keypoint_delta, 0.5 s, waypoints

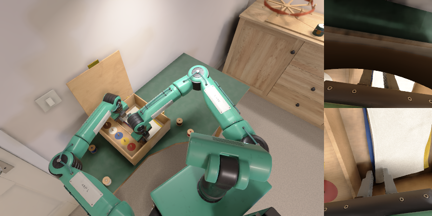R -117 972 477, 10 99 10, 65 -14 75, 22. L -256 967 608, 9 99 11, 65 -14 74, 22. Base. Camera 1019, -2 82 58, 100 2 0

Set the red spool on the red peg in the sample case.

R505468505484498484485506485 L503468504488506485487499484 B500500500
